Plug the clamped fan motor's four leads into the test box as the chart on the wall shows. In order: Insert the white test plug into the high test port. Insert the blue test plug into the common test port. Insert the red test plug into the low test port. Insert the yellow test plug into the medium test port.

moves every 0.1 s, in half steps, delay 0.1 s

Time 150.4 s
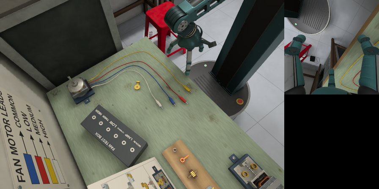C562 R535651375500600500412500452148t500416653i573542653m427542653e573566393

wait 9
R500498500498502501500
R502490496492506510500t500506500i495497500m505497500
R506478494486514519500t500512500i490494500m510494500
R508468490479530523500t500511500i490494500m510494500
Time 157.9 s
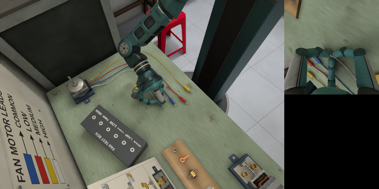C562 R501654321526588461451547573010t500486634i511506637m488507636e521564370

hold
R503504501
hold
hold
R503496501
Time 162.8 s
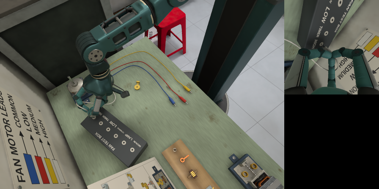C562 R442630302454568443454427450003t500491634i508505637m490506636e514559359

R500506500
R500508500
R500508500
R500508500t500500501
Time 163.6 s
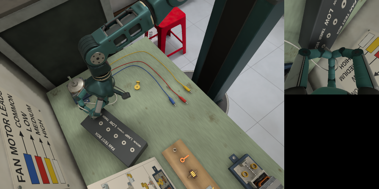C562 R442632302454568442454427450003t500491634i508505637m490506636e514559358

R501512502t500506497i488493490m512493491
R502514503t500506496i487492489m513492490
R502516503
R503516501t500505497i486492489
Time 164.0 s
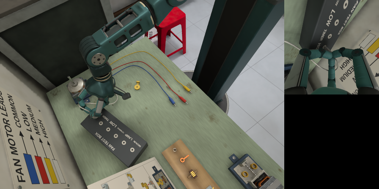C562 R442633302454568442454426450001t500493633i508505637m490506636e513559358

R503520501
R503522501
R502520503
R508518504
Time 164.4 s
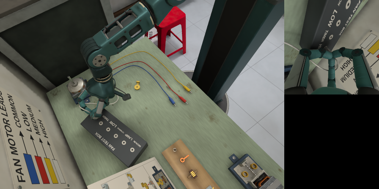C562 R441635302454567442455426450001t500493633i508505637m490506636e512558358

R512518507
hold
R509518506
R508518504
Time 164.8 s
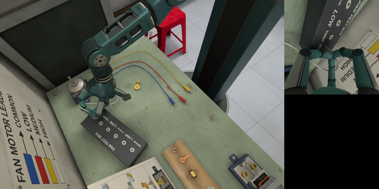C562 R441635302453567442455426451001t500494633i508505637m490506636e513559358

hold
R507518503
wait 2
R504512502
R501506502
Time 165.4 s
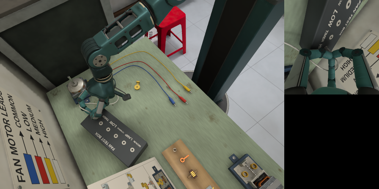C562 R441635302453567442455426451001t500494633i508505637m490506636e512558358

R501502502
R500498500t500505497
Rm514492489
R500498500
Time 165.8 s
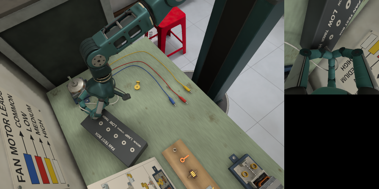C562 R441635302454568443454427450001t500493633i508505637m490506637e513558358

hold
Rt500506496
Ri485491488
hold
hold
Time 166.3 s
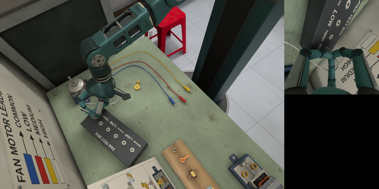C562 R441634302454568443454427450001t500494634i508505637m491505637e512558358

Rt500502498i491495491m509495492
R500502500t500494501i500500496m500500497
R501502502t500489503i507504499m494503499
Rt500489503i508505500m493504500
R502500503t500492502i508505501m493504501
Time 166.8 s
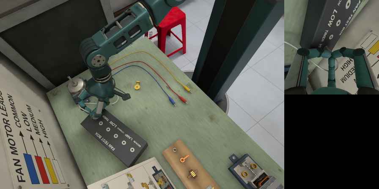C562 R441635302454568443454427450010t500486635i511506636m488507635e512558358

Ri504502501m497502501
Rt500499500
hold
Rm499500500
hold
R504498502498502501500
R518484517490508507500i499500500
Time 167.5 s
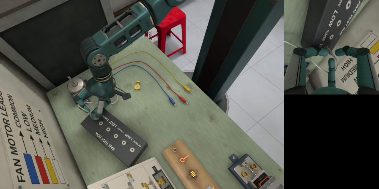C562 R442635302454568443454427450021t500481636i517510637m484509636e513559358

R540468531479520509500
R570458545467536498500
R593454549458548484500m501500500
R602464545458554470500
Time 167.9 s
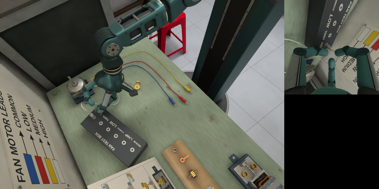C562 R449629308445559442450420467021t500481636i516509637m483510636e528566367

R598476536461552459500
R593486527465550451500
R588494523469546446500
R588502521473544441500
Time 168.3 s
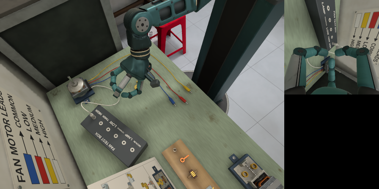C562 R469623316439560448426434511020t500481636i516509637m484509636e548569379

R584508518476540439500
R582514518481538438500
R578520516486536435500
R574528513489536433500
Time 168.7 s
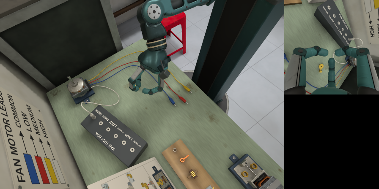C562 R487625320453575453414474544020t500481636i516509637m484509636e558568383

R568534512492534431500
R565544512495530431500
R558548512497528430500
R548554511501526432500
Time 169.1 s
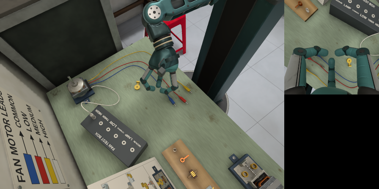C562 R503632323483588456426518565020t500481636i516509637m484509636e559568383

R534554508504522437500
R525552505507514450500
R518544505507508464500
R509526503504502481500
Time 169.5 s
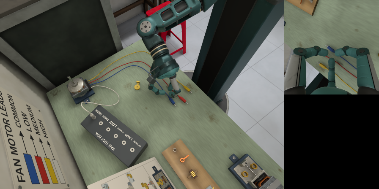C562 R512643324516589458451544575020t500481636i516509637m484509636e550569379

R504510502
R500502500502500499500
R500500500
hold
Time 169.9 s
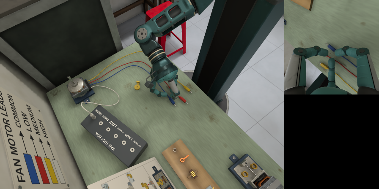C562 R514647325523588459456547577020t500481636i516509637m484509636e546569378

R500504500
R504526495
R508546490500498500500
R506544491
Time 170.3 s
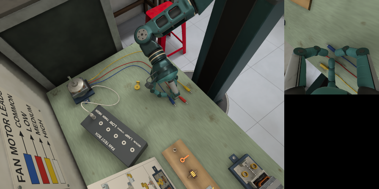C562 R514649325523588460457547577020t500481636i516509637m484509636e545569378

R502526496
R500510500
R501506502t500503500i498499500m502499500
Rt500505500i496498500m504498500
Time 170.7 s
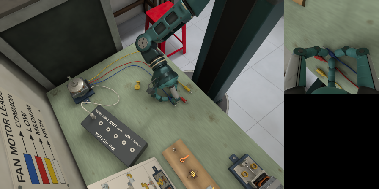C562 R515654323524588459456547576020t500481636i515509636m484509636e540568376

hold
Rt500504500i496498500m504498500
Rt500503501i496498500m504498500
hold
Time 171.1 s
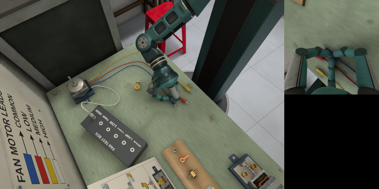C562 R515654323524588459456547576012t500486635i512507636m488507636e540568376

Rt500502502i500500499m499500500
Rt500502502i500500499
Rt500502502
Rt500499501i496498498m503498498
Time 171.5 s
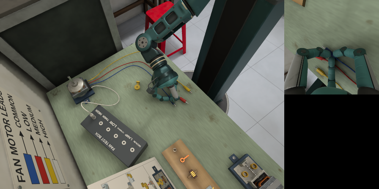C562 R514654323524588459456547576009t500488635i511507637m488507636e540568376

Rt500499500i494497497m506497497
hold
Rt500500501
hold
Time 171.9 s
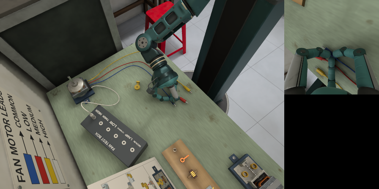C562 R514654323524588459456547576009t500487634i511506637m489507636e540568376

hold
R502498499
R502490499
R502482499
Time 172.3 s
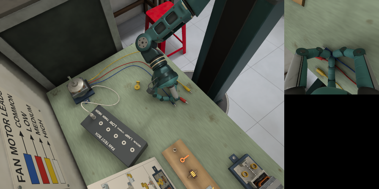C562 R515654324524588460456547577008t500487634i510506637m489506636e541568376

R501476502t500501500
R501472502
R500470500t500501500i496498497m504498498
R500480500
